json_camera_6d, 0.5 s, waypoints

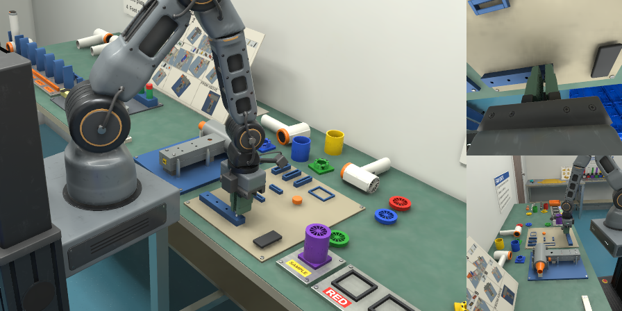R 18 114 1359, -4 88 48, 64 39 -66, 8. Base. Camera 787, 4 -88 -48
{"arm": {"position": [0.018, 0.114, 1.359], "rotation": [0.765, -0.283, 0.578, 0.643, 0.389, -0.660], "gripper": 0.008}, "base": [0.000, 0.000, 0.000]}

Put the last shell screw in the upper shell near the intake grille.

{"arm": {"position": [0.020, 0.078, 1.340], "rotation": [0.766, -0.283, 0.578, 0.642, 0.389, -0.660], "gripper": 0.005}, "base": [0.000, 0.000, 0.000]}
